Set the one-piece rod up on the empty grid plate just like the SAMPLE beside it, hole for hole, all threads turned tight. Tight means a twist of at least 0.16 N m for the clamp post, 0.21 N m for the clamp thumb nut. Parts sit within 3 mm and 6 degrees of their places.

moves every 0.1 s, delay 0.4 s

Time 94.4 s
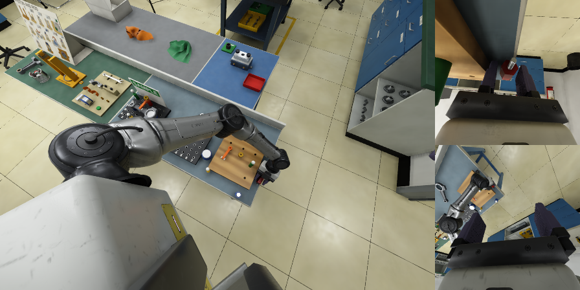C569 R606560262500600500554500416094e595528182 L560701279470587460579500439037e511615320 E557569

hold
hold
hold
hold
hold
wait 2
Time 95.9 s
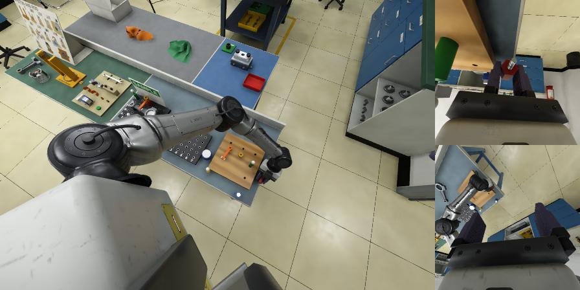C569 R606560261500600500554500416094e595528182 L560692279470587461580500440026e510609326 E557569

L458485533519495498500
L452497537522494497500
L450506538523493496500e476481521
L450510538523493495500e475489518
L450512539523494495500e467506517
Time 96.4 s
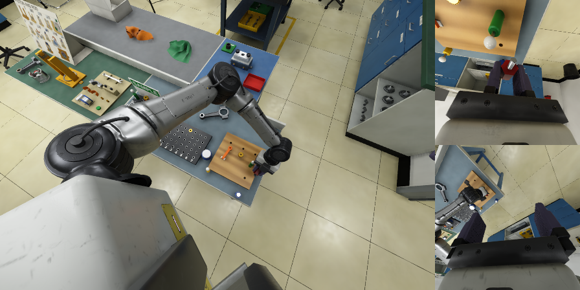C569 R606560262500600500554500416094e595528182 L549673288473593476583510444026e504590342 E557569

L450512539523494495500e459517517
L450512539523494493500e452523515
L451512539523494492500e446526513
L451511538523494492500e445526509
L451511538523494492500e449520506
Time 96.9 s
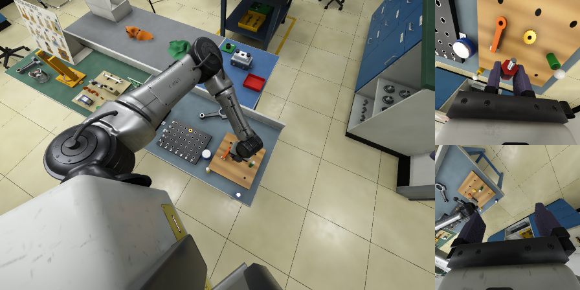C569 R606560261500600500554500416094e595528182 L522675309482597514590522462026e488583354 E557569

L451510538522494491500e448517502
L450510538522495490500e445516499
L449510538522496490500e448513497
L451510537521496490500e451511494
L455508534520496490500e460508493
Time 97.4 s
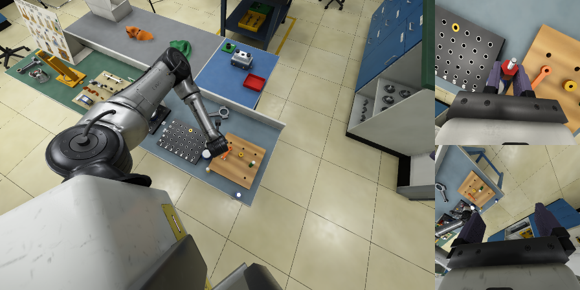C569 R606560261500600500554500416094e595528182 L496681329492585552596521482026e461595360 E557569

L461507529517498491500e469506493
L475510519511499494500e480508493
L487512510506499497500e492510494
L496509503
hold
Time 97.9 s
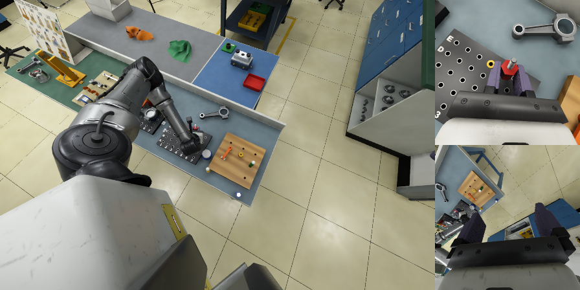C569 R606560261500600500554500416094e595528182 L469686349500559580600506496026e434601358 E557569

hold
hold
L499501498
L498503497
L499505498
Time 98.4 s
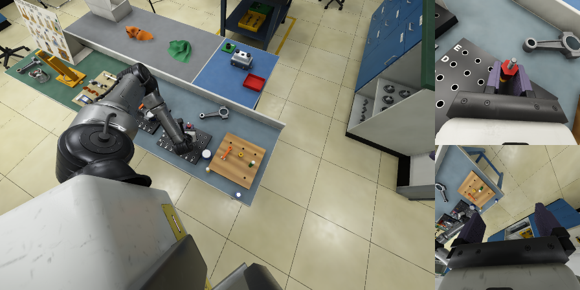C569 R606560261500600500554500416094e595528182 L462690355502550587600500498026e429604356 E557569

L500506500
L500507500
L500506500
L500503500
L500503500499500500500
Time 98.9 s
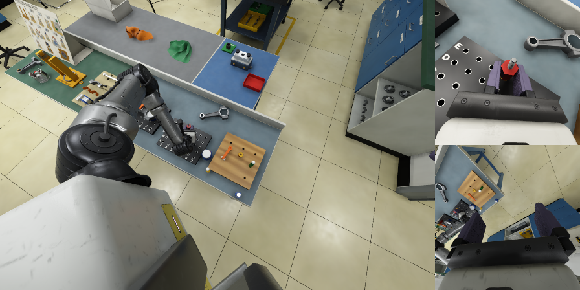C569 R606560261500600500554500416094e595528182 L461691354502550587600500498026e429605355 E557569

hold
hold
L500503500499500500512
hold
hold
hold
